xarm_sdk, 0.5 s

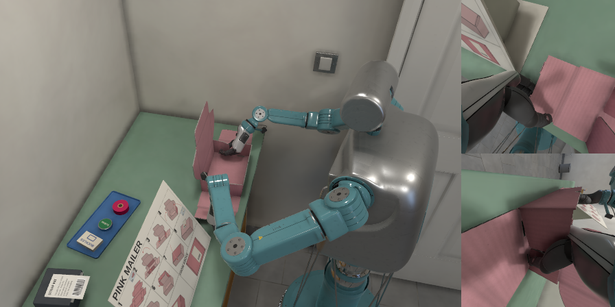R 625 -163 841, 74 13 -66, -29 95 -13, 0, tips 16 38 123, 21 50 125, 3 49 124. L 466 150 853, -10 -66 -74, -10 -74 67, 45, tips 15 -17 125, 21 -76 126, 4 -77 125. Base. Camera 19 1036 2085, 32 -66 -68, -90 -44 1
right.set_servo_cartesian([625.2, -163.4, 840.6, -168.8, 47.3, -155.0])
right.set_gripper_position(0)
right.move_thumb(15.7, 38.5, 123.4)
right.move_index(21.2, 50.4, 125.3)
right.move_middle(3.4, 48.8, 123.9)
left.set_servo_cartesian([465.8, 149.9, 853.3, 138.1, 0.2, -8.1])
left.set_gripper_position(396)
left.move_thumb(15.4, -17.0, 124.5)
left.move_index(21.1, -76.4, 125.7)
left.move_middle(3.6, -76.9, 125.4)
base.move(0.0, 0.0, 0.0)

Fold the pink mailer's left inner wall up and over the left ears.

right.set_servo_cartesian([625.4, -163.7, 831.8, -168.3, 47.6, -154.3])
right.move_thumb(17.8, 77.5, 100.4)
right.move_index(18.2, 25.8, 111.5)
right.move_middle(4.5, 41.7, 119.8)
left.set_servo_cartesian([470.1, 140.6, 898.1, 138.1, 0.2, -8.1])
left.set_gripper_position(394)
left.move_thumb(15.4, -17.1, 124.5)
left.move_index(21.3, -75.5, 125.8)
left.move_middle(3.7, -77.5, 125.8)
